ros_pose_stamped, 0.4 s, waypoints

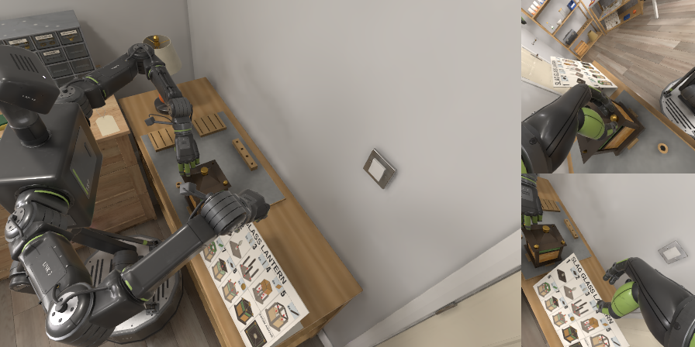R 523 -262 433, 0 1 -100, 65 76 1, 41, tips 15 19 124, 24 75 126, 6 75 125, -10 41 66, -22 39 59. L 365 96 215, 0 0 -100, -9 100 0, 19, tips 15 -29 124, 24 -64 126, 6 -64 125, -10 -40 66, -21 -39 59. Base. Camera 443 -654 1130, 17 60 -78, 98 -17 8
right_pose: {position: {x: 0.5225, y: -0.2615, z: 0.4327}, orientation: {x: -0.345, y: -0.939, z: -0.004, w: 0.003}}
right_gripper: {position: 0.0410}
right_thumb: {thumb_x: 0.0150, thumb_y: 0.0187, thumb_z: 0.1243}
right_index: {index_x: 0.0241, index_y: 0.0747, index_z: 0.1256}
right_middle: {middle_x: 0.0062, middle_y: 0.0748, middle_z: 0.1251}
right_ring: {ring_x: -0.0098, ring_y: 0.0407, ring_z: 0.0655}
right_little: {little_x: -0.0217, little_y: 0.0392, little_z: 0.0592}
left_pose: {position: {x: 0.3650, y: 0.0959, z: 0.2152}, orientation: {x: 0.045, y: -0.999, z: -0.001, w: 0.001}}
left_gripper: {position: 0.0195}
left_thumb: {thumb_x: 0.0153, thumb_y: -0.0294, thumb_z: 0.1244}
left_index: {index_x: 0.0242, index_y: -0.0639, index_z: 0.1256}
left_middle: {middle_x: 0.0060, middle_y: -0.0639, middle_z: 0.1254}
left_ring: {ring_x: -0.0095, ring_y: -0.0404, ring_z: 0.0656}
left_little: {little_x: -0.0211, little_y: -0.0392, little_z: 0.0595}
base: {forward: 0.0000, left: 0.0000, turn_left: 0.000}

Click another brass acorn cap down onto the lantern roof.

right_pose: {position: {x: 0.5225, y: -0.2609, z: 0.4328}, orientation: {x: -0.345, y: -0.939, z: -0.004, w: 0.003}}
right_gripper: {position: 0.0414}
right_thumb: {thumb_x: 0.0145, thumb_y: 0.0189, thumb_z: 0.1243}
right_index: {index_x: 0.0242, index_y: 0.0754, index_z: 0.1256}
right_ring: {ring_x: -0.0098, ring_y: 0.0407, ring_z: 0.0656}
right_little: {little_x: -0.0211, little_y: 0.0393, little_z: 0.0584}
left_pose: {position: {x: 0.3654, y: 0.0961, z: 0.2163}, orientation: {x: 0.045, y: -0.999, z: -0.002, w: 0.001}}
left_gripper: {position: 0.0092}
left_thumb: {thumb_x: 0.0153, thumb_y: -0.0344, thumb_z: 0.1244}
left_index: {index_x: 0.0242, index_y: -0.0579, index_z: 0.1256}
left_middle: {middle_x: 0.0060, middle_y: -0.0589, middle_z: 0.1255}
left_ring: {ring_x: -0.0095, ring_y: -0.0406, ring_z: 0.0648}
left_little: {little_x: -0.0208, little_y: -0.0392, little_z: 0.0595}
base: {forward: -0.0001, left: 0.0002, turn_left: 0.000}
